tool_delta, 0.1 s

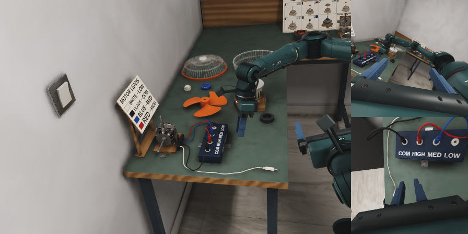R 119 684 933, -20 96 -18, -3 18 98, 24. L 262 434 585, 15 8 98, 96 -23 -13, 110. Base. Camera 781, -9 53 84, 99 16 0

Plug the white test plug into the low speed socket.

R485479507497484511500 L500500500 B500500500
